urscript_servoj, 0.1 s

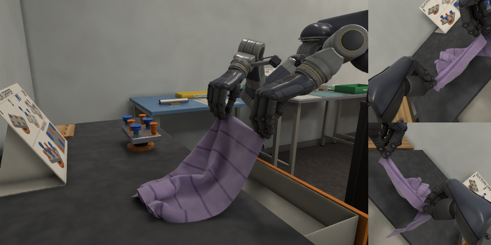R joints 13 58 -43 85 27 -80 19, 620 -36 1055, 17 6 -98, 92 34 18, 0, tips 17 43 124, 21 57 125, 5 50 127, -12 47 122, -28 50 110. L joints 38 70 -65 87 51 -67 19, 628 143 1055, 17 -6 -98, -92 34 -18, 0, tips 13 -48 123, 23 -47 125, 3 -52 126, -12 -47 122, -27 -49 109. Torso joints 610. Base. Camera 1007 571 1213, -39 -89 -25, -92 40 0
servoj([0.2211, 1.0052, -0.7578, 1.4860, 0.4779, -1.3882, 0.3320]) # right
rq_move(255) # right
set_thumb([0.017, 0.043, 0.124]) # right
set_index([0.021, 0.057, 0.125]) # right
set_middle([0.005, 0.050, 0.127]) # right
set_ring([-0.012, 0.047, 0.122]) # right
set_little([-0.028, 0.050, 0.110]) # right
servoj([0.6653, 1.2180, -1.1337, 1.5147, 0.8870, -1.1682, 0.3391]) # left
rq_move(255) # left
set_thumb([0.013, -0.048, 0.123]) # left
set_index([0.023, -0.047, 0.125]) # left
set_middle([0.003, -0.052, 0.126]) # left
set_ring([-0.012, -0.047, 0.122]) # left
set_little([-0.027, -0.049, 0.109]) # left
set_torso([0.610])
set_base([0.000, 0.000, 0.0000])

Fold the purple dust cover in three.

servoj([0.2321, 1.0572, -0.7274, 1.5946, 0.4995, -1.4802, 0.3673]) # right
set_thumb([0.017, 0.064, 0.114]) # right
set_index([0.021, 0.048, 0.121]) # right
set_middle([0.005, 0.040, 0.122]) # right
set_little([-0.028, 0.049, 0.109]) # right
servoj([0.7032, 1.2691, -1.0734, 1.6323, 0.9144, -1.2407, 0.3966]) # left
set_thumb([0.017, -0.066, 0.115]) # left
set_index([0.020, -0.037, 0.120]) # left
set_middle([0.004, -0.044, 0.122]) # left
set_ring([-0.012, -0.048, 0.122]) # left
set_base([0.000, 0.000, -0.0001])
